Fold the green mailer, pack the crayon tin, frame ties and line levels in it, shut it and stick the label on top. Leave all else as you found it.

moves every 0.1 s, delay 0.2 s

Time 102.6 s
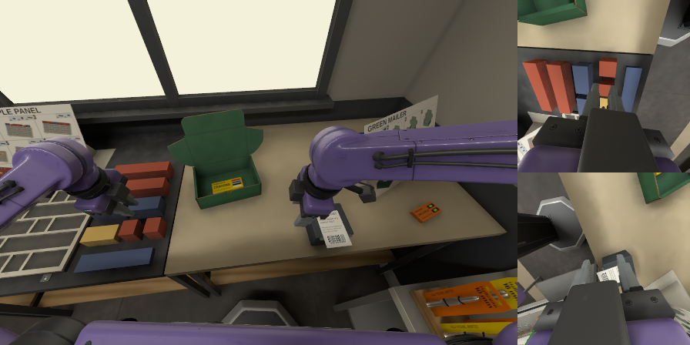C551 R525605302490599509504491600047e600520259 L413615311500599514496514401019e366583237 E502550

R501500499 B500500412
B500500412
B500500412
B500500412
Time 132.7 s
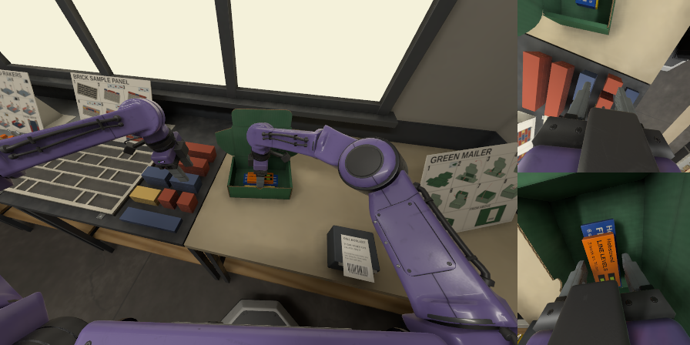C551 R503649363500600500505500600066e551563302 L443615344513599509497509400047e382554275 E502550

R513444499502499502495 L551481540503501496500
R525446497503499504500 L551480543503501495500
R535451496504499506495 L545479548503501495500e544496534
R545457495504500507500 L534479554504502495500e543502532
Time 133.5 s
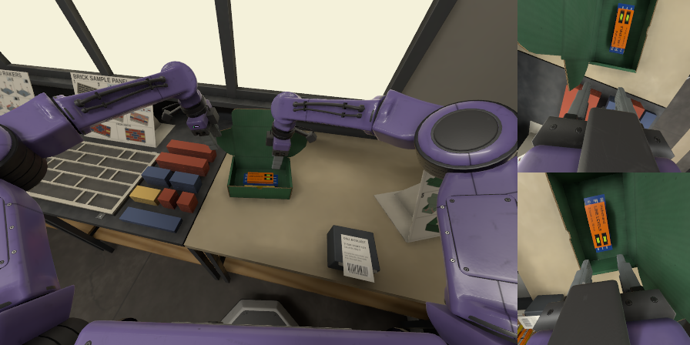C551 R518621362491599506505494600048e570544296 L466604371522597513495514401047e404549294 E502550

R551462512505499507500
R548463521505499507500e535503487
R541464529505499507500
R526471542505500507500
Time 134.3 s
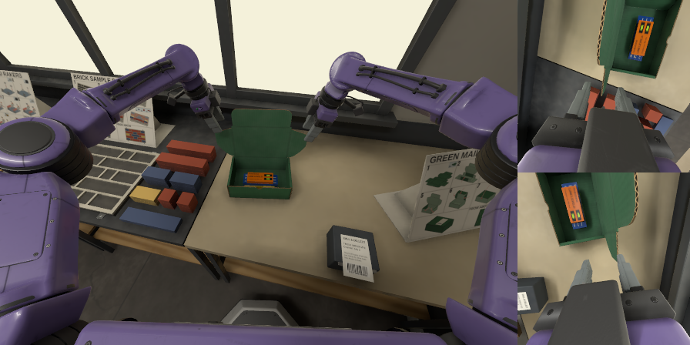C551 R543601377476596517505484599048e589542290 L466600385526595516495518402047e417553301 E502550

hold
hold
hold
hold
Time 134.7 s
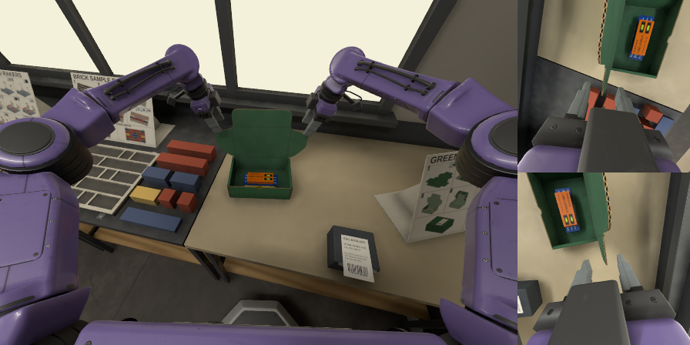C551 R542600381475595518505483598048e586545293 L466600385526595516495518402047e417553301 E502550

hold
hold
R500500500
R500500501
R499500501
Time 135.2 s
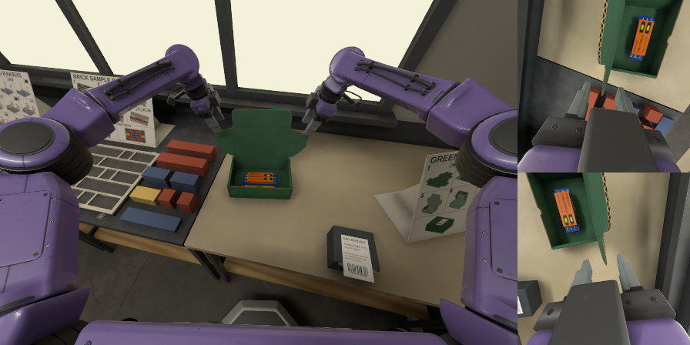C551 R542600381475595518505483598048e586545292 L466600385526595516495518402047e417553301 E502550

hold
hold
hold
hold
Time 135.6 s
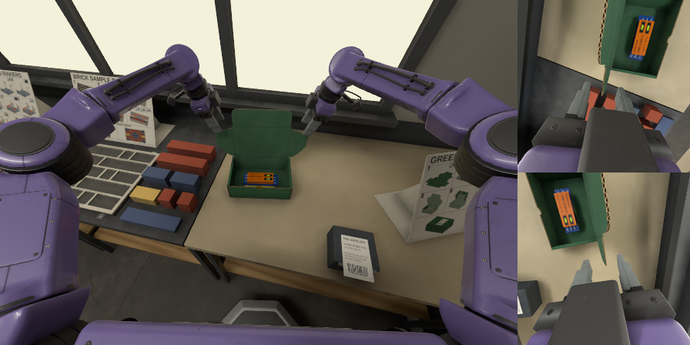C551 R542600381475595518505483598048e585545293 L466600385526595516495518402047e417553301 E502550

Le499504501
Le497511502
Le496517504
Le495520504
Le496522505
Le497522504
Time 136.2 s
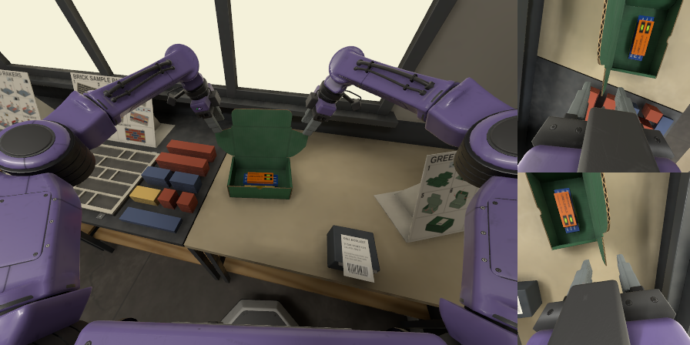C551 R542600381475595518505483598048e585545293 L466600385526595516495518402047e416555301 E502550

hold
hold
hold
hold
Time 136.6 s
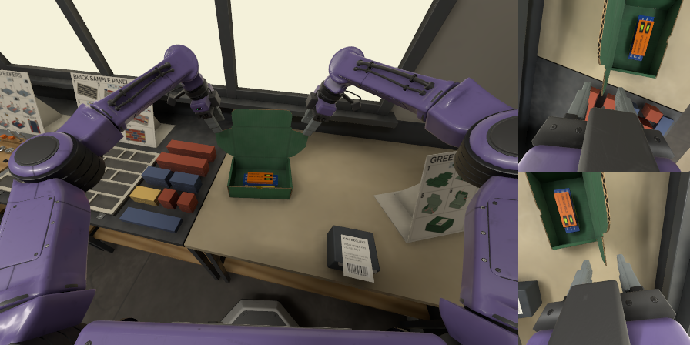C551 R542600381475595518505483598048e585545293 L466600385526595516495518402047e415561303 E502550

hold
hold
Re505508502 L500500500
Re509515504
Re512522505
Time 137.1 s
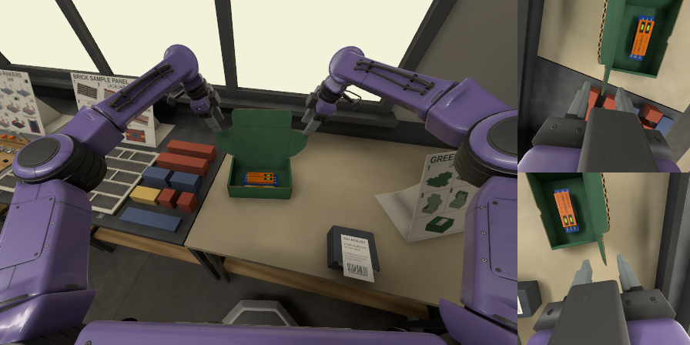C551 R542600381475595518505483598048e585545293 L466600385526595516495518402047e415562303 E502550

Re512525506
Re510527506
Re509528506
Re506528506
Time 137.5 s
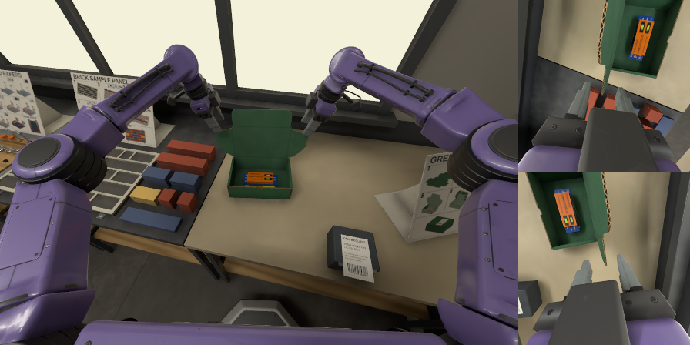C551 R542600381475595518505483598048e588550294 L466600385526595516495518402047e415562303 E502550

Re504527506
Re503526504
hold
hold
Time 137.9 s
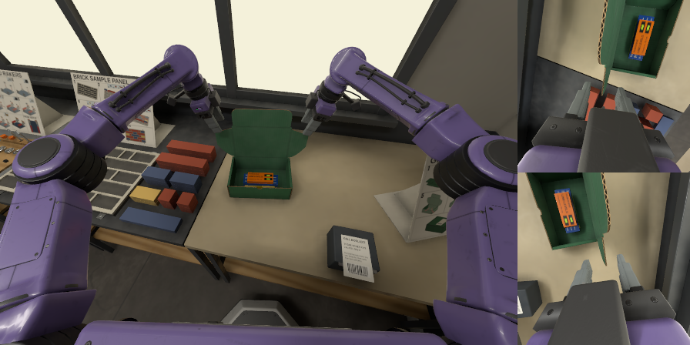C551 R542600381475595518505483598048e590559296 L466600385526595516495518402047e415562303 E502550

hold
hold
hold
R494518504 L504518503
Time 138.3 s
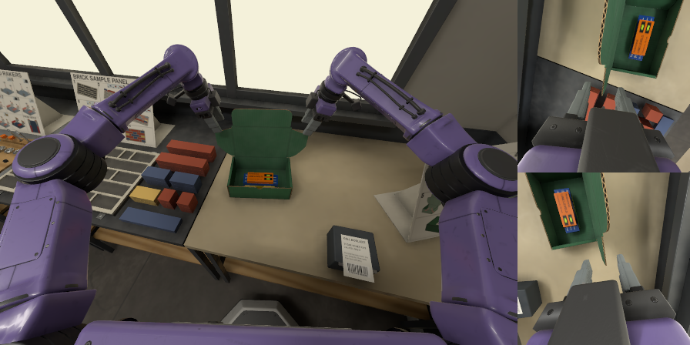C551 R542600381475595518506483598048e591563296 L466600385526595516495518402047e415562303 E502550

R488535508500499500500 L507535506e504517504
R486544509 L509544507e506522506
R488540507500499500480 L508540505500500500481
R492526499 L506527498
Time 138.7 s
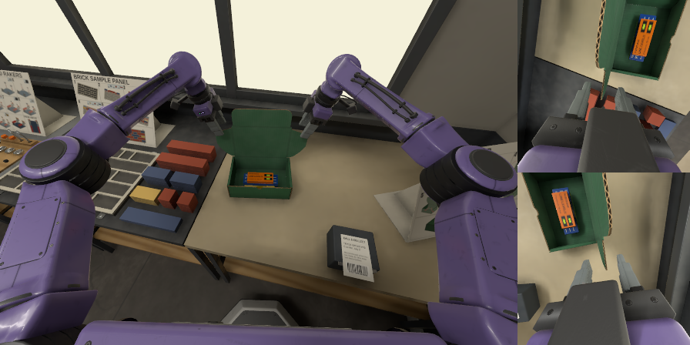C551 R540605383475595518505483598048e590565298 L468605387526595516495518402047e416564304 E502550

R496514490500500500461e510509496 L504514490501499500460
R498505485 L501505485501499500460
R499503485 L499502485500500500462
R499503489 L499501490
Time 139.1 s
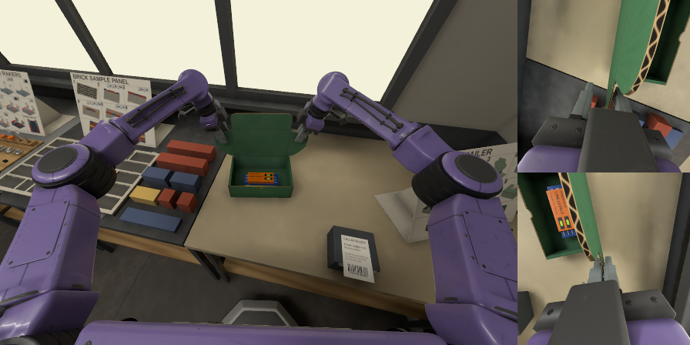C551 R538614382475595518505483598007e589569298 L470614386526595516495518402023e415569304 E502550

R499502494500501501500 L500501494499499499500
R500502495500508502500 L500501495500492498500
R499502495500515503500 L501501495500484497500
R499502494500521504500 L501501494500479496500
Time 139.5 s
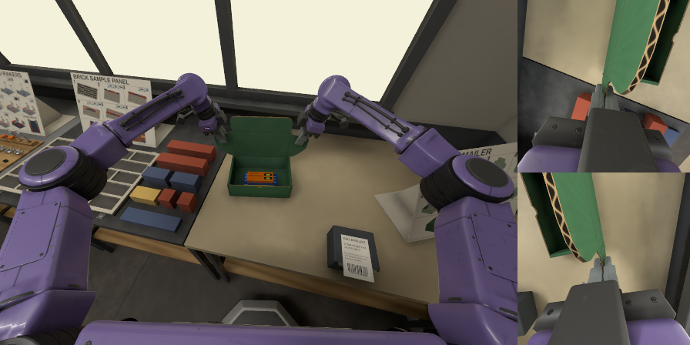C551 R538614379475595518506483598006e593569297 L469615383526595516496518402006e411568302 E502550

R499502493500524505500 L501501493500476496500
R498502493500525505500e512497493 L502501493500475495500e486496493
R497502493499526505500e511497494 L502501493499474495500e490496494
R497502493499526505500e508496495 L503501494499474495500e491495494
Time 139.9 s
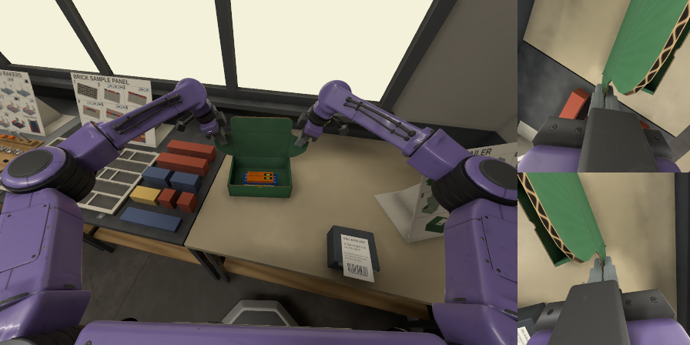C551 R537614377475594524527483595006e596568295 L469615381525594522518518403006e408567301 E502550

R497502493499526505500e507494495 L503501494499474495500e493494495
R496502494499526504500e505493496 L504501494500474495500e494493495
R496502494499526504500e503493497 L504501494500474496500e497492497
R495502495499526504500 L504501494499474496500e499492498
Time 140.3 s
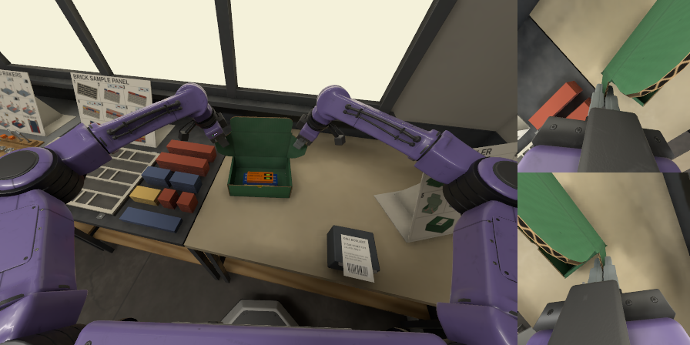C551 R536615375478593531553485583006e600567293 L470615379523593529545516412006e404566299 E502550

R495502495499526504500 L505501494499474496500e501492499
R495502495499526504500 L505501495499474495500e502493500
R494502495499526504500 L506501495500474496500e503492500
R494502496500526504500 L506501496500474495500
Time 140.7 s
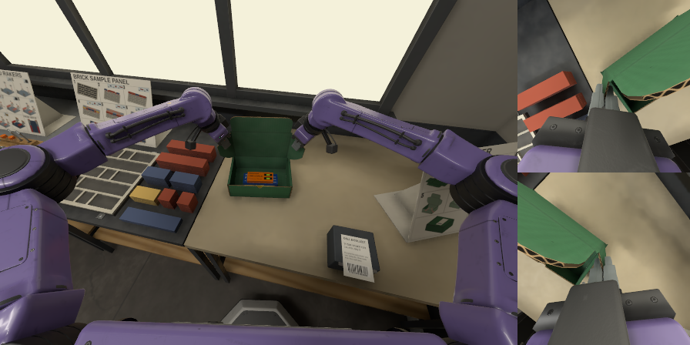C551 R535615374483592536575488565006e601565292 L471615377519592535568513428006e403563298 E502550

R494502496499526504500 L506501496500474495500
R493501497499526504500 L507501497499475495500
R493501497499526505500 L507501497500475495500
R493501498499526505500e488492505 L507500498500475496500
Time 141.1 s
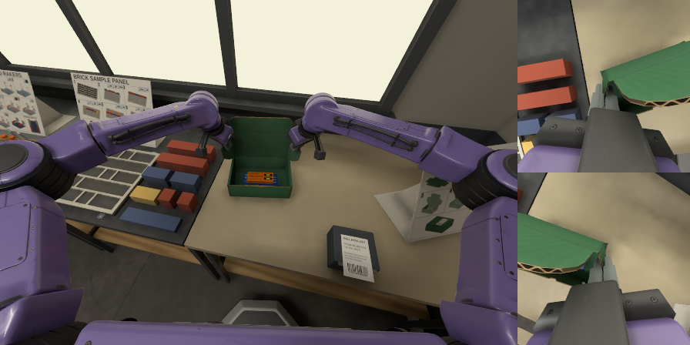C551 R533615373489591541591492542006e599562292 L473616376513591540586509450006e404561298 E502550

R493501498499525505500e487493505 L507500498500474496500e513492505
R493501499499525504500e485493506 L508500498500474495500
R493501499499525504500e483491506 L508500499500474495500
R493501500499526504500e482491506 L508500499500475495500
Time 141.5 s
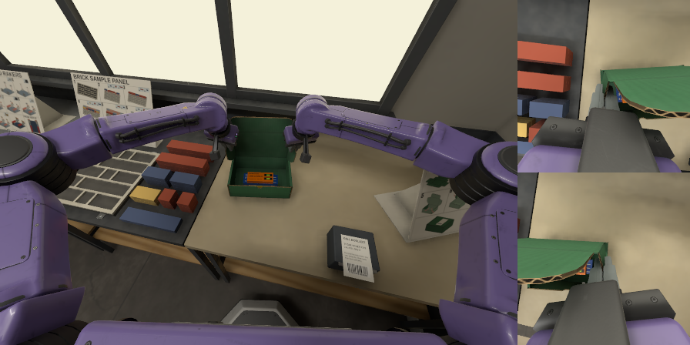C551 R531615372496590542599497515006e596559293 L475616375506591542597505476006e407557298 E502550

R493501500500525505500e484492505 L507501499501476496500
R495504495506518504500 L505504495507482496500
R497507490513510502500 L503507490514490497500
R498510486519504500500 L501510486520496498500
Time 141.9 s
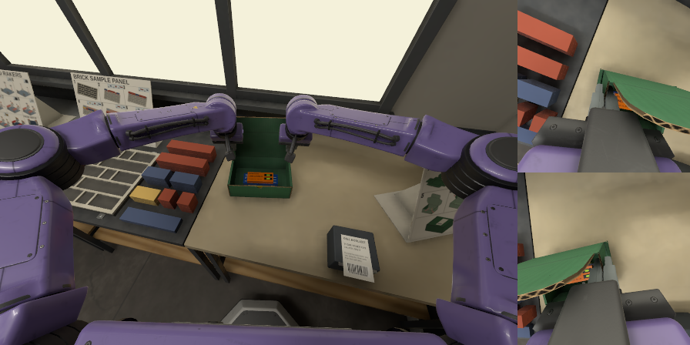C551 R529616372504590543599502487006e591556294 L477616375499590543600500503006e412555300 E502550

R498512484521501500500 L500512484522499499500
R498513483521500500500e513503494 L500513483522500499500
R498514483522500500500e512507496 L500514483522501499500
R499515484522500499500 L500516485522501499500
